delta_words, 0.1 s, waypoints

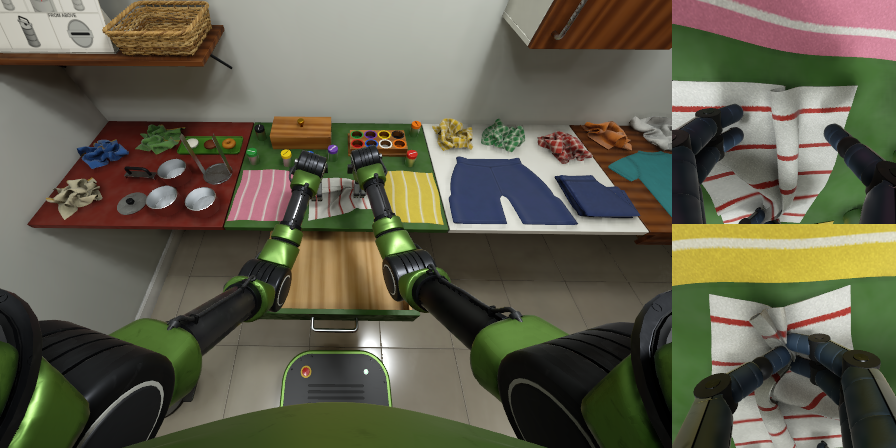R 84 738 613, 0 100 0, 0 0 -100, 0, tips 0 -3 141, 12 10 144, -12 11 145. L -69 726 621, 0 99 14, 0 -14 99, 72, tips 0 45 145, 12 -44 147, -12 -44 147. Base. Head 0 57. Camera 1565, 0 84 54, 100 0 0

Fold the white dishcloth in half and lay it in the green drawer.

R right 0 tipaway 0t500515491i500488495m500487494 L right 0 tipaway 0 close 1t500500500i500500500m500500500 B500500500 E504503
